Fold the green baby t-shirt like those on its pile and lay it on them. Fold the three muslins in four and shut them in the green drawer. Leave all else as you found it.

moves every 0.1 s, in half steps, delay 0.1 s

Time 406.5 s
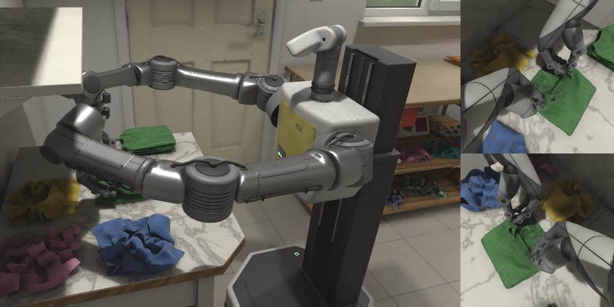C529 R428651501562577516448556435000t518546632i524562634m507562634r488559632e452609584 L435651472560577523580444477000t519451632i525442635m506440635r488445631e500609412

R498500499t501512495 Lt501487495
Rt501512495 L501498498t501487494
Rt501512495 Lt501487494
Rt501512495 Lt501487494
Rt501512495 Lt501487494
Rt501512495 Lt501487494
Rt501512495 Lt501487494
Rt501512495 Lt501487494
Rt501512495 Lt501487494
R503498500501500498500t501512495 Lt501487494
Rt501512495 Lt501487494
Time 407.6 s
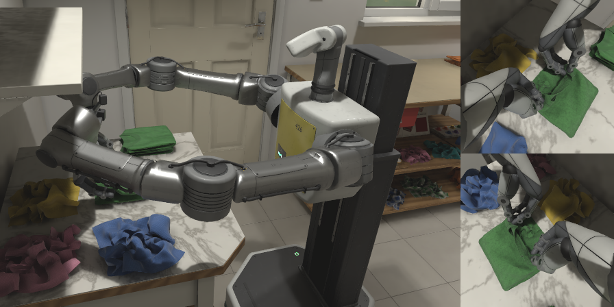C529 R427652501563576516448556436000t518546632i524562634m507562634r488559632e452609583 L434652472560576524580444478000t518451632i525442635m506440635r488445631e499609413

R498500499t501512495 L500500500498500499500t501487494
R494502501t501512495 L494502501498498499500t501487494
R488504503502502501500t501512495 L487506500t501487494
R483506502503504502500t501512495 L483508499497498500500t501487494
R480506500503504502500t501512495 L482508501496496499500t501487494
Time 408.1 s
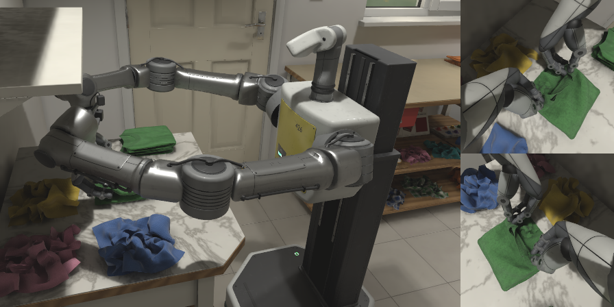C529 R426652501563576516448557436000t518546632i524562634m507562634r488559632e452610582 L433652472561576524579443479000t519451632i525442635m506440635r488445631e498609414

R482506501504502501500t501512495 L483506499496496499500t501487494
R484504501503502502500t501512495 L486504499497496500500t501487494
R490502500504504505500t500510496i499493498m500497499 L490502497495496504500t501488495
R496500499500504510500t500509497 L494498498494496508500t500495498i499504498m500504498r500497500
R498498499499502512500t500508497i500494498 L498496499494498511500t499505502i500498500m500499500r500493500
